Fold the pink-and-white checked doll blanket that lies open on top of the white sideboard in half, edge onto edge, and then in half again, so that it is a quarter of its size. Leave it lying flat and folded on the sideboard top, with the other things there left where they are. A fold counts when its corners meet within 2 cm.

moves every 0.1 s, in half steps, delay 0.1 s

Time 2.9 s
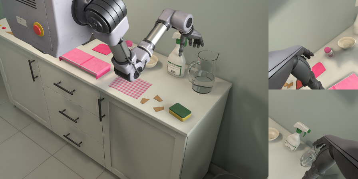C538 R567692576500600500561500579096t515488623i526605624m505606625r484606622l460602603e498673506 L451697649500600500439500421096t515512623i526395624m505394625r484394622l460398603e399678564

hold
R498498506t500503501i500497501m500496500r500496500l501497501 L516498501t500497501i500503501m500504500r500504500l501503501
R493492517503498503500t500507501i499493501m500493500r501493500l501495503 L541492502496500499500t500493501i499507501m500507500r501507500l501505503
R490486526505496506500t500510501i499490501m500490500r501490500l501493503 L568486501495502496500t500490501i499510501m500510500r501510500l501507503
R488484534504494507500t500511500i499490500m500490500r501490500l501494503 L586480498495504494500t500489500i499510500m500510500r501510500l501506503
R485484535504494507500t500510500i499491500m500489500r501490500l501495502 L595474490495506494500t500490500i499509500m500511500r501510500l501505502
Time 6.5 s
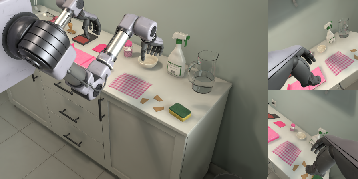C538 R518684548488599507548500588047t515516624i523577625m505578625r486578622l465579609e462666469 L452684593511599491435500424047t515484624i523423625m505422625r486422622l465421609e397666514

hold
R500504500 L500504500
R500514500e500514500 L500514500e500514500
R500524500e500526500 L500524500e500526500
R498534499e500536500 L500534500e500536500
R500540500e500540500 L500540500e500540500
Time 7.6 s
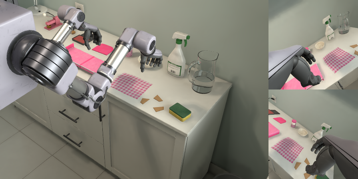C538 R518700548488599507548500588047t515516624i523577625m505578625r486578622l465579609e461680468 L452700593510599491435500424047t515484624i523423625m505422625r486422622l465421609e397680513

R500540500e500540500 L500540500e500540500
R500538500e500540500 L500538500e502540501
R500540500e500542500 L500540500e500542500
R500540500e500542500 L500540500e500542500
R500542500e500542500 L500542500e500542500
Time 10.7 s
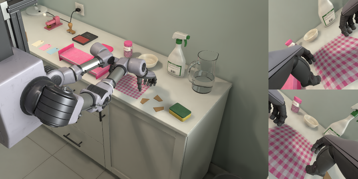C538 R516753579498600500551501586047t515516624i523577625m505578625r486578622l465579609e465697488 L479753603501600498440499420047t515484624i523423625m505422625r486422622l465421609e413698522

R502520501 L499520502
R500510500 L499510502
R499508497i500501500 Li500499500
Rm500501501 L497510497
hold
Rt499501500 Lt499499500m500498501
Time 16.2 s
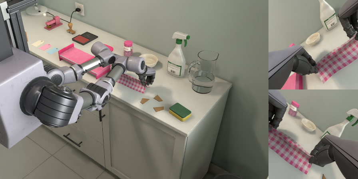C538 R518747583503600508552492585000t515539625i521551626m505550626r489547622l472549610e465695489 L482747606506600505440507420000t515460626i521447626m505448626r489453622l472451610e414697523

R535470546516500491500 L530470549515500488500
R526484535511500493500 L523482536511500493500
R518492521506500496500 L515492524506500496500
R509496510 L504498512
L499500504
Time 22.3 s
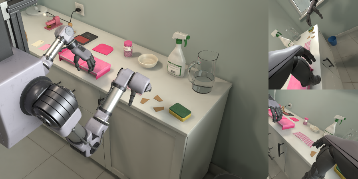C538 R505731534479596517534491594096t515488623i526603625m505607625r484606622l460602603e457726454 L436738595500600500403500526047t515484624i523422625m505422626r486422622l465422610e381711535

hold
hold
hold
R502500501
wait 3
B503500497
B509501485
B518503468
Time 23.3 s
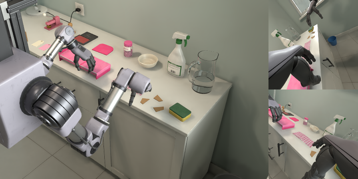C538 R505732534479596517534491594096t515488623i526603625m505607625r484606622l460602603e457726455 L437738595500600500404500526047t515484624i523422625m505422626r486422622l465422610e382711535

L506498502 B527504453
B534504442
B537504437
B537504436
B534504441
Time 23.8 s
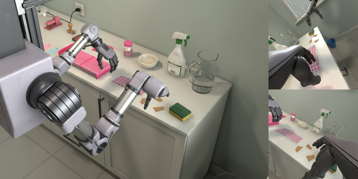C538 R528731526482596520550491586096t515488623i526604625m505607625r484606622l460602603e466726456 L471738598500600500410500543047t515484624i523422625m505422626r486422622l465422610e406711549

B527503453
B518502467
B508501485
hold
hold
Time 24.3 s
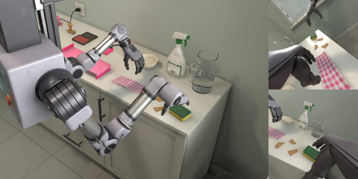C538 R546731516486596523563491577096t515488623i526604625m505607625r484606622l460602603e474726456 L502738596500600500418500557047t515484624i523422625m505422626r486422622l465422610e429711557

hold
hold
hold
hold
hold
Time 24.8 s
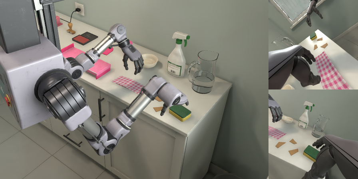C538 R545731516486596523563491577096t515488623i526604625m505607625r484606622l460602603e474726456 L500738596500600500417500556047t515484624i523422625m505422626r486422622l465422610e428711557

L500524492
L498548484500502500500
L496560480
L496556482
L498546486
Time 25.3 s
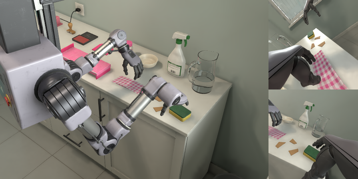C538 R545731516486596523563491577096t515488623i526604625m505607625r484606622l460602603e474726456 L500747593500600500418500557047t515484624i523422625m505422626r486422622l465422610e427714554

L498538492500502500500
L500528496
L500520498
L500514500
L500510500
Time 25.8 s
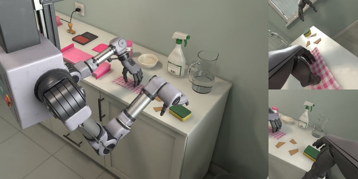C538 R545731516486596523563491577096t515488623i526604625m505607625r484606622l460602603e474726456 L500756591500600500418500558047t515484624i523422625m505422626r486422622l465422610e426716551

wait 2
Lm500499500
hold
Lt500499500r500501500l500499500
Lt500496500i500504500m500504500r500504500l501502500
Lt500495500i500505500r500505500l501503500
Lm500505500r500505500
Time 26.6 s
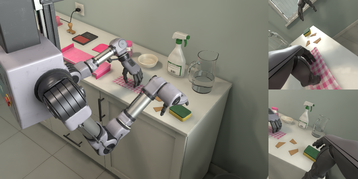C538 R545731516486596523563491577096t515488623i526604625m505607625r484606622l460602603e474726456 L500757591500600500418500558045t515483624i523423625m505423625r487424622l465422610e426716551

Lt500496500i500505500m500504500r500505500l501504500
Lt500496500i500505500m500504500r500505500
Lt500496500i500505500m500504500r500505500l501504500
Lt500496500i500505500m500504500r500505500l501504500
Lt500496500i500505500m500504500r500505500l501504500
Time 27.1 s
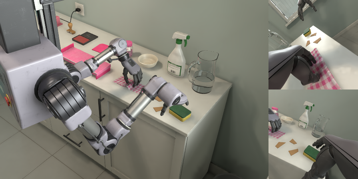C538 R545731516486596523563491577096t515488623i526604625m505607625r484606622l460602603e474726456 L500757591500600500418500558032t515478624i522430625m505431625r487433622l467428610e426716551

Lt500496500i500505500m500504500r500506500l501504500
Lt500495500i500505500m500504500r500506500l501505500
Lt500495500i500505500m500504500r501506500l501505500
Lt500495500i500505500m500504500r501506500l501506500
Lt500495500i500505500m500504500r501506500l501506500
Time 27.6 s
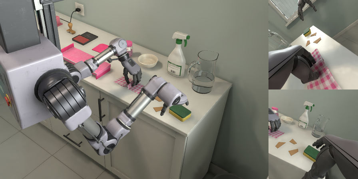C538 R545731516486596523563491577096t515488623i526604625m505607625r484606622l460602603e474726456 L500757591500600500418500558020t515472624i522438625m505437625r488442622l468435610e426716551

Lt500495500i500505500m500504500r501506500l501506500
Lt500495500i500505500m500504500r501506500l501506500
Lt500495500i500505500m500504500r501506499l501506500
Lt500495500i500505500m500504500r500505499l501507500
Lt500494500i500505500m500504500l501507499
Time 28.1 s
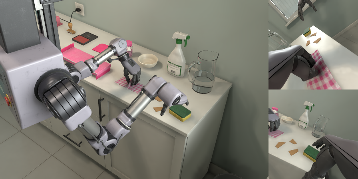C538 R545731516486596523563491577096t515488623i526604625m505607625r484606622l460602603e474726456 L500757591500600500418500558007t515466625i521445625m505443625r489450622l470444610e426716551

Lt501494500i500505500m500505501l501506499
Lt501494500i500505499m500505500
Lt501496500m500506500
Lt501495498i500503499m500502499
Lt501489497i500506498m500503498
Lt501485495i499508497m500504498
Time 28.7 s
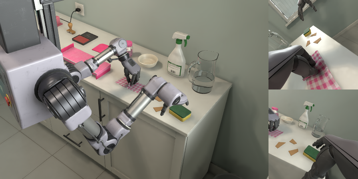C538 R545731516486596523563491577096t515488623i526604625m505607625r484606622l460602603e474726456 L500757591500600500418500558000t515463625i521449626m505449626r489453621l472452609e426716551

Lt502483495i499509497
Lm500505498
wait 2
L498492498
L498474498
L502452496
L510440494
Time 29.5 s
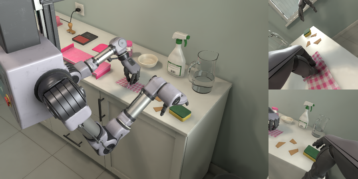C538 R545732516486596523563491577096t515488623i526604625m505607625r484606622l460602603e474726456 L500754591500600500418500558000t514462625i521449626m505448626r489453621l472452609e426716552

L520438488
L530440480
L536448474
L540462472
L532476476
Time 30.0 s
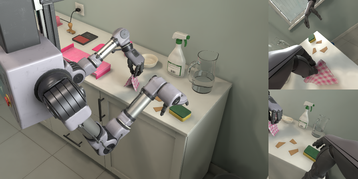C538 R545731516486596523563491577096t515488623i526604625m505607625r484606622l460602603e474726457 L506738587500600500418500558000t514462625i521449626m505448626r489453621l472452609e433713550

L524484484
L512492492
hold
hold
hold
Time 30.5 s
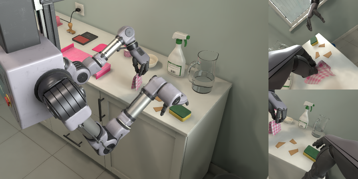C538 R545731516486596523563491577096t515488623i526604625m505607625r484606622l460602603e474726457 L511734583500600500418500558000t514462625i521449626m505448626r489453621l472452609e438710548

hold
L494514504498500496500
L486526510496500494500
L472526518494500492500
L464518526492500488500
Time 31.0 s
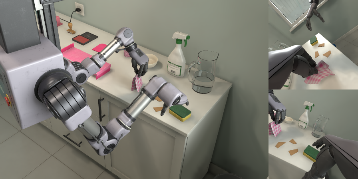C538 R545731516486596523563491577096t515488623i526604625m505607625r484606622l460602603e474726456 L510737584502600498418503558000t514462625i521449626m505448626r489453621l472452609e435712549

L454520534490500486500
L448524536490500486500
L448530536490500486500
L448534538488500486500
L450536536490498486500
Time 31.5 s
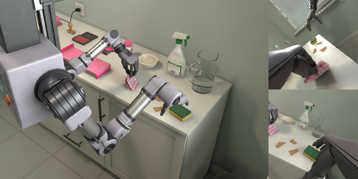C538 R545731516486596523563491577096t515488623i526604625m505607625r484606622l460602603e474726456 L498744592514598490420517557000t514462625i521449626m505448626r489453621l472452609e418717558

L454536534492498488500
L460532528492500490500
L466528524494500492500
L474522520496500494500t501490496i500504498m500500498r500495501l499495501
L480516514498500496500t501502498i501493500m500492499r499486501l497487501
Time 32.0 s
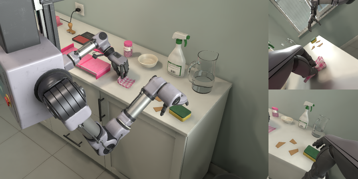C538 R545731516486596523563491577096t515488623i526604625m505607625r484606622l460602603e474726456 L486753600525595482422530555000t514462625i521449626m505448626r489453621l472452609e403717566

L490508506t501510499i501488500m500489499r499484500l497485501
Lt501513500i501485500m500487500r499489500l497486500
Lt500510500i501490499r499492500l498493499
Lt500504500i500496499m500496500l499496499
L500500502t500499500i500501500m500501500r500498500l500499500
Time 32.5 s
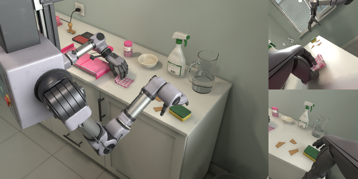C538 R545731516486596523563491577096t515488623i526604625m505607625r484606622l460602603e474726456 L484755602527595481423532554023t515472624i522434626m505434625r488436622l468434610e400716567

L496500504t500502500i500498500m500498500r500497500l499497500
L492500504502500502500t500506500i501494500m500494500r499494500l499494500
L488498506504500508500t500510500i501490500m500490500r499491500l498491500
L488490510508500510500t500511500i501489500m500489500r499489500l498490500
L490474512510500514500t500511500i501489500m500489500r499489500l498490500
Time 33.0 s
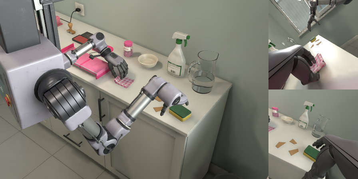C538 R545731516486596523563491577096t515488623i526604625m505607625r484606622l460602603e474726456 L482755603524596483422529555035t515478624i523428625m505428625r487428622l467427609e400716568

L492458510512500518500t500511500i501490500m500489500r499489500l498492500
L498442508512500518500t500511500i501490500m500489500r499489500l498490500
L504434508510500514500t500511500i501489500m500489500r499489500l498491499
L508432508510500514500t500511500i501489500m500489500r499489500l498491498
L508436506508500512500t500511500i501489500m500489500r499490500l498491497
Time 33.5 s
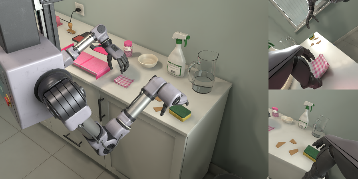C538 R545731516486596523563491577096t515488623i526604625m505607625r484606622l460602603e474726456 L480742606510599493419513557070t515495624i524411625m505410625r485410622l463411609e403714569

L508448502506502508500t500511499i501491500m500489500r499490500l498492496
L508462500504502506500t500510499m500490500r499492500l498492496
L506480500i501495499m500494500r499494500
hold
hold
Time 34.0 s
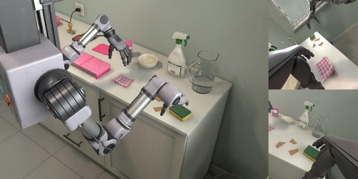C538 R545731516486596523563491577096t515488623i526604625m505607625r484606622l460602603e474726456 L482730607503600498419504558096t515511623i526397625m505394625r484395622l460398603e411710571

hold
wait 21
Lt500498501i500502501
L496504498500500502500t500491502i499507501m500504500r500504500l501503502
L494508496502500502500t500487501i499510501m500507500r501507500l501505503
L492514496504500504500t500486501i499511500m500510500r501509500l502507504
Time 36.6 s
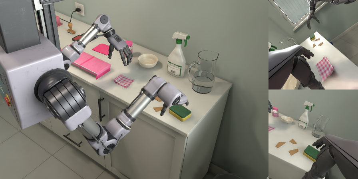C538 R545731516486596523563491577096t515488623i526604625m505607625r484606622l460602603e474726456 L481730607502600498419503558096t515510624i526398625m505395625r484395622l460398603e410711571

L490520494504500506500t500489500i499510500m500511500r501510499l502508504
L488526492504500506500t500490500i499510500m500511500r501510500l502508503
L486530490504500506500t500490500i499510500m500511500r501511500l502509502
L486530490506500508500t500495500i499510500m500510500r501511500l502509501
L486532492506500508500t500496500i500504500m500511500r501511500l502508500
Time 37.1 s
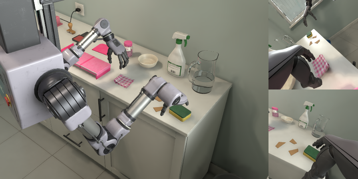C538 R545731516486596523563491577096t515488623i526604625m505607625r484606622l460602603e474726456 L478736606498600502418497558062t515490625i524415626m505412625r485411622l464414610e409714567

L486532492504500508500t500497500i500504500m500505500r500504500
L488532492504500506500m500504500r500504500l500500499
L490530494504500506500t500501500i500501500m500501500r500502500l500500499
L490528494504500504500t500496500i500503500m500503500
L494528496502500504500t500499500i500500499m500501500l500501500
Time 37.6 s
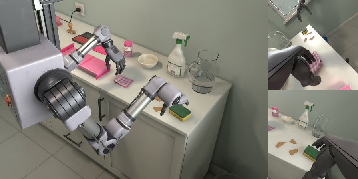C538 R545731516486596523563491577096t515488623i526604625m505607625r484606622l460602603e474726456 L475745604491599506419489557049t515486625i523422626m505421625r486421622l465421609e408718562

L496526498t500497500i500501500m500501500
L498524498502500502500t500500499i500499500m500499500
L498522498
L498520498t500501500
L498516500
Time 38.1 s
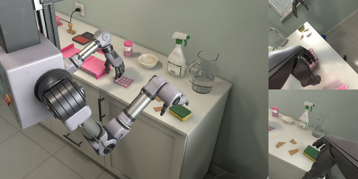C538 R545731516486596523563491577096t515488623i526604625m505607625r484606622l460602603e474726456 L473752603489599508419486557046t515484624i523423625m505422625r486422622l465421609e408720559

L500512502
L502510500
L502506500
L500504500
hold
